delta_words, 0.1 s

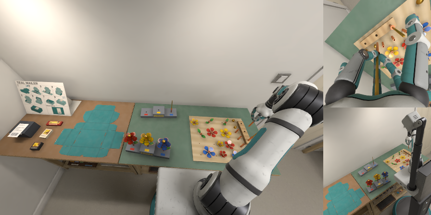R 652 698 478, 0 100 1, -100 0 7, 2, tips 0 -9 146, 93 -30 144, 6 7 146, -5 7 147, -93 -30 144. Base. Camera 895, 0 76 65, 100 0 0

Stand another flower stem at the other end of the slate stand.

R left 37 up 15 away 9 tipaway 0 close 2t500506497i497501501m497496497r504495497l503501501 B500500500
